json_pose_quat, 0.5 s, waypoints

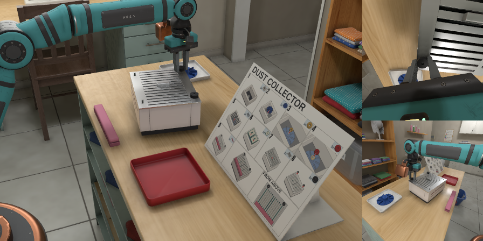R 832 -277 131, 0 0 -100, -98 22 0, 26. Camera -144 -1240 775, 60 59 -54, 70 -71 1
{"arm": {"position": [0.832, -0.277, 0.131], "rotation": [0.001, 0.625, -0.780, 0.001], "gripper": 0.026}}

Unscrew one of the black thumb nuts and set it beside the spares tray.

{"arm": {"position": [0.832, -0.277, 0.135], "rotation": [-0.001, 0.942, -0.336, 0.001], "gripper": 0.000}}
